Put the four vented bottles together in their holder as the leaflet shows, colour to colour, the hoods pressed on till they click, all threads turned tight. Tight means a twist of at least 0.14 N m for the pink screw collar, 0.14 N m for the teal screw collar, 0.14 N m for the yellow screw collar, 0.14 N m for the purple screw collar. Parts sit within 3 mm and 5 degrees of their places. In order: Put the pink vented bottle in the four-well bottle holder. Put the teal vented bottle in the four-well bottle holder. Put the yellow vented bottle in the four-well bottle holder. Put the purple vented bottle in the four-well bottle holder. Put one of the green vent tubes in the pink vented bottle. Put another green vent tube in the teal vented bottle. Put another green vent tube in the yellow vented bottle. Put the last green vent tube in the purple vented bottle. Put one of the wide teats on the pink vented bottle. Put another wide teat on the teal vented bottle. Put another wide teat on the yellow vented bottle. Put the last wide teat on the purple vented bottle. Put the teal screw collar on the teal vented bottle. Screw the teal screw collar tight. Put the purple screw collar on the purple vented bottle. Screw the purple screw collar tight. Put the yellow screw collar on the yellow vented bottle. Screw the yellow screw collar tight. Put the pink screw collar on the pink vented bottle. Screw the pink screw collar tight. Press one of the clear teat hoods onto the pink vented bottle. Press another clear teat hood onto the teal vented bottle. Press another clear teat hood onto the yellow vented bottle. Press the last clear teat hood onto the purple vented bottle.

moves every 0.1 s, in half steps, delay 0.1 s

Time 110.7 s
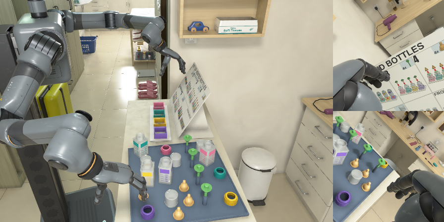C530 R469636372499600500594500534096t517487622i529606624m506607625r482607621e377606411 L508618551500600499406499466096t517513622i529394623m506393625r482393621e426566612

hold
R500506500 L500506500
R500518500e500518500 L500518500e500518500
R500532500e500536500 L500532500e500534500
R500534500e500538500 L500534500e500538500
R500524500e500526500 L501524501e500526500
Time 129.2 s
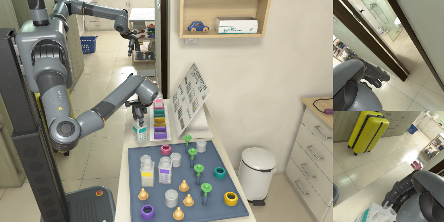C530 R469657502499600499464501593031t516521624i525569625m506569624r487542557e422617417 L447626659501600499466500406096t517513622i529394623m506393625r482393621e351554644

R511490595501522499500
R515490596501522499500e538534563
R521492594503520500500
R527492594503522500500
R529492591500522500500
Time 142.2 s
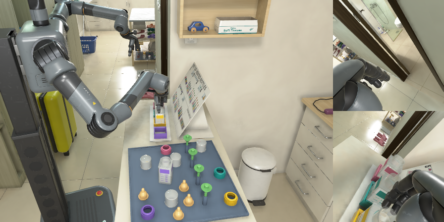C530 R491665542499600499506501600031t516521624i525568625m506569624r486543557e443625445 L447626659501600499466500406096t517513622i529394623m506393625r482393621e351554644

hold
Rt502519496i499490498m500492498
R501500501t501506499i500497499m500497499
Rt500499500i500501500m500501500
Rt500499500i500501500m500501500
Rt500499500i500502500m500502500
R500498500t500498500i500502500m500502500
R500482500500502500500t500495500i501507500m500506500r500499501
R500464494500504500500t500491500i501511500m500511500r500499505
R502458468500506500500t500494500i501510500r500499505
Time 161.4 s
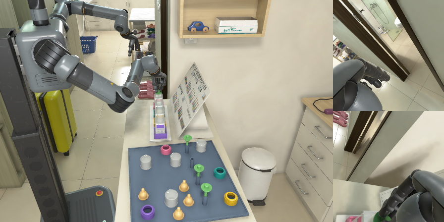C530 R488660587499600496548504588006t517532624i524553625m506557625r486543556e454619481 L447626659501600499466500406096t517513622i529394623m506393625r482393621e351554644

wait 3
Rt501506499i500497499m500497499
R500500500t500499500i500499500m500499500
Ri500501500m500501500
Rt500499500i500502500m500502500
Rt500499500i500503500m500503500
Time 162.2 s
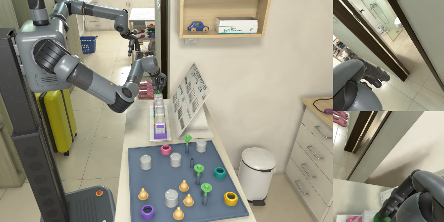C530 R488661587499600496548504587009t517530624i524554625m506558625r486543556e454619481 L447626659501600499466500406096t517513622i529394623m506393625r482393621e351554644

Rt500498500i500503500m500503500
Rt500492499i501512499m500508499r500499504
R500496500t500491500i501514499m500511500r500499505
R500482500t500494500i502517499m500508500r500499505
R501466496t500499500i501508500r500499505
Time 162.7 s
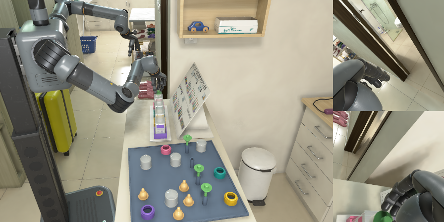C530 R488660587499600496548504587029t517522624i525567624m506569625r487542560e454619481 L447626659501600499466500406096t517513622i529394623m506393625r482393621e351554644

R510460470i500502501r500499505
R518462441500502500500i500498501r500499504
R527476418
R531492409e503496422
R534500406500502500500e499494418
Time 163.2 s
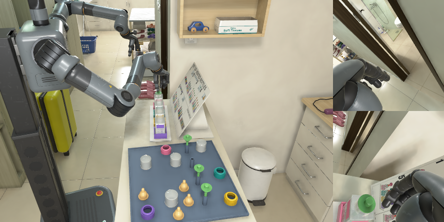C530 R493652574499600497549503587031t517522624i526571625m506570625r487540566e456618472 L447626659501600499466499406096t517513622i529394623m506393625r482393621e351554644

R533504407
R533506407
R533506407500502500500
R531508406
R533508404
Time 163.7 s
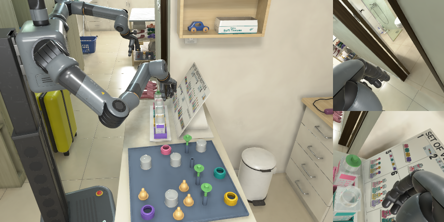C530 R503653548500600497551502586031t517522624i526571625m506570625r487540566e453617449 L447626659501600499466499406096t517513622i529394623m506393625r482393621e351554644

R534508406501502501500
R533508407
R531508406
R533506407500502500500
R534508406
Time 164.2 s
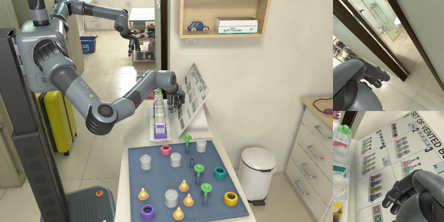C530 R512655521499600498552502586031t517522624i526571625m506570625r487540566e447611432 L447626659501600499466499406096t517513622i529394623m506393625r482393621e351554644

R533508404
R533510404500502500500
R533512407
R530514416500502500500
R527516427
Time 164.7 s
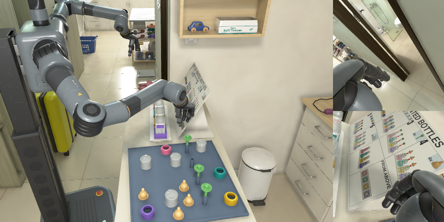C530 R521658495500600499553501585031t517522624i526571625m506570625r487540566e441605420 L447626659501600499466500406096t517513622i529394623m506393625r482393621e351554644

R518518447
R510518468
R505512485
hold
R499500501500502500500
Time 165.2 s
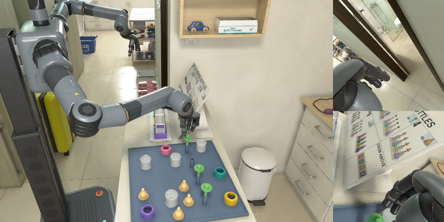C530 R525661485499600499553501585031t517522624i526571625m506570625r487540566e439603417 L447626659501600499466500406096t517513622i529394623m506393625r482393621e351554644

hold
hold
R501510501t500503500i500496500m500497500
R501522501t500505500i499494500m500495500
R503526500i499494500m500495500
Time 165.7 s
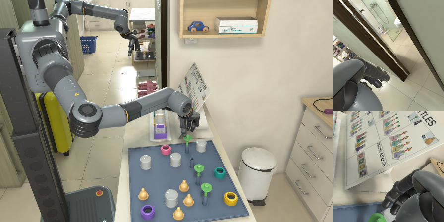C530 R525663485499600499554501584028t517524624i525568625m506569625r487540566e439604418 L447626659501600499466500406096t517513622i529394623m506393625r482393621e351554644

R501522499t500504500i499494500m500494500
R500514500t500504500i499494500m500495500
Rt500504500i499494500m500494500
Rt500504500i499493500m500494500
Rt500504500i499493500m500494500
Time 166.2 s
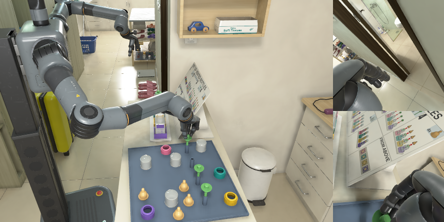C530 R525667485499600499554501584012t517530624i525559625m506560625r487540566e439606419 L447626659501600499466500406096t517513622i529394623m506393625r482393621e351554644

Rt499500500m500494499
Rt500504499i500496499m500498499
Rt501511497i500495498m500497498r500500498
R499500499t502518495i499493497m500495497r500500497
Rt502518494i499492496m500494496r500500497
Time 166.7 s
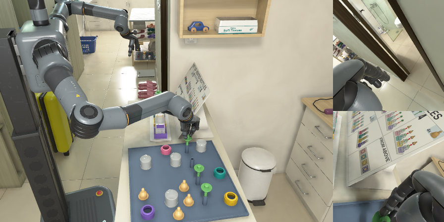C530 R525667485499600499554501584008t516531624i524555625m506556625r487540565e439606419 L447626659501600499466500406096t517513622i529394623m506393625r482393621e351554644

Rt502518494i499490496m500492496r500500497
Rt502517495r500500497
Rt502516495r500500497
R500496500r500500497
R500480500
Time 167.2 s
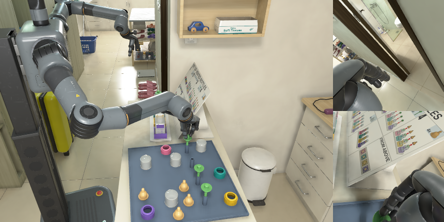C530 R525667485499600499554501584006t517533623i524555625m506556624r487540560e439605419 L447626659501600499466500406096t517513622i529394623m506393625r482393621e351554644

R500460500500498500500r500501498
R500434500
R500414500500496500500
R496404507r500501499
R491404520499496501500
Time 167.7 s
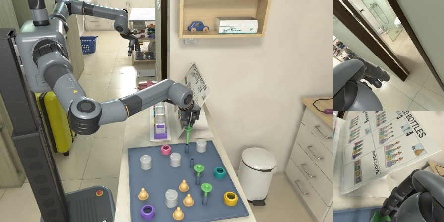C530 R525650486500600500552500585006t517533623i524555625m506556624r487541558e439600416 L447626659501600499466500406096t517513622i529394623m506393625r482393621e351554644

R479430551499496501500e516476502
R466456580500496500500e521492513
R459476595500496500500
R457484600500496500500
R457492600501496501500
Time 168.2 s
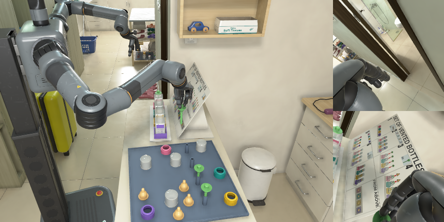C530 R517636504500600498549501587006t517533623i524555625m506556624r487542557e444596418 L447626659501600499466500406096t517513622i529394623m506393625r482393621e351554644

R459494598
R456494598500496500500
R456492598501496499500
R457494600501496499500
R456494601500496500500
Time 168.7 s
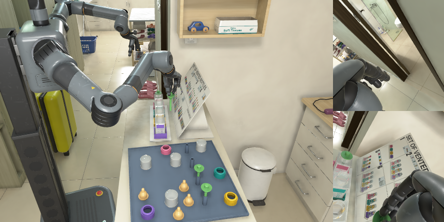C530 R505634531499600499546501589006t517533623i524555625m506556624r487542557e452602431 L447626659501600499466500406096t517513622i529394623m506393625r482393621e351554644

R456496598500496500500
R457498597
R463500588503496500500
R465504579
R474510556500498500500
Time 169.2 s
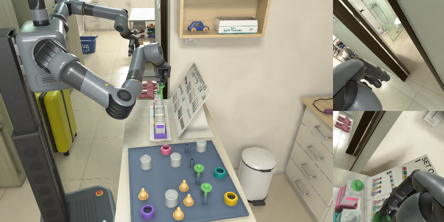C530 R493634558499600499543501590006t517533623i524555625m506556624r487542557e460607450 L447626659501600499466500406096t517513622i529394623m506393625r482393621e351554644

R485514534
R494510514
hold
R499500499
hold
